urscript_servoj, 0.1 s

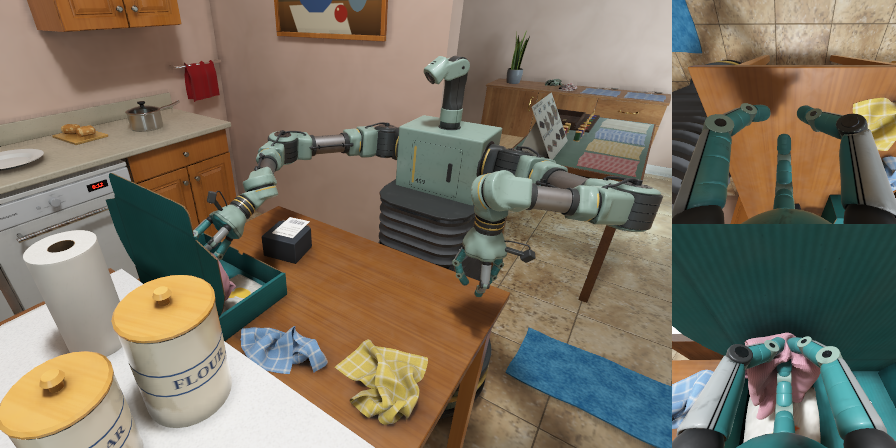R joints 95 37 -98 76 -157 49 -4, 806 -264 191, 92 0 -40, -20 -86 -46, 4, tips 0 -6 146, 6 8 148, -12 8 140. L joints 104 55 -91 115 -119 118 50, 434 278 129, 0 0 -100, 86 50 0, 36, tips 0 26 146, 23 -13 147, -23 -13 147. Torso joints 253. Base. Camera 1204 470 710, -68 -54 -50, -61 79 -1
servoj([1.6620, 0.6477, -1.7079, 1.3271, -2.7326, 0.8551, -0.0756]) # right
rq_move(247) # right
set_thumb([0.000, -0.006, 0.146]) # right
set_index([0.006, 0.008, 0.148]) # right
set_middle([-0.012, 0.008, 0.140]) # right
servoj([1.8167, 0.9682, -1.5964, 2.0019, -2.0693, 2.0639, 0.8713]) # left
rq_move(190) # left
set_thumb([0.000, 0.026, 0.146]) # left
set_index([0.023, -0.013, 0.147]) # left
set_middle([-0.023, -0.013, 0.147]) # left
set_torso([0.253])
set_base([0.000, 0.000, 0.0000])

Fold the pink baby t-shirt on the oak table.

servoj([1.6363, 0.6499, -1.6940, 1.3283, -2.7828, 0.8407, -0.0386]) # right
rq_move(205) # right
set_thumb([0.000, 0.022, 0.125]) # right
set_index([-0.029, -0.017, 0.112]) # right
set_middle([0.007, -0.004, 0.127]) # right
rq_move(189) # left
set_index([0.024, -0.014, 0.147]) # left
set_base([0.000, 0.000, 0.0005])
